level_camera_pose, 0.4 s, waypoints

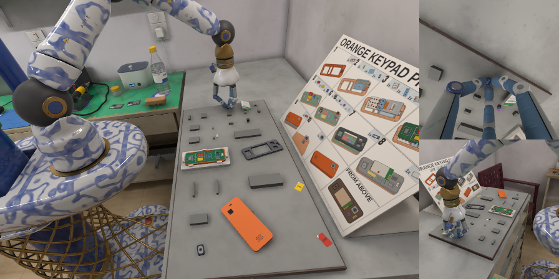R 20 417 720, 0 100 0, 100 0 4, 12, tips 0 -14 147, 12 7 147, -12 7 147. Base. Camera 453, -8 63 77, 99 12 0
R505604430500600500600500504012t500500500i500500500m500500500 B500500500

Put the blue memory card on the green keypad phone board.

R505604430500600500600500504000t500509500i491496500m508495500
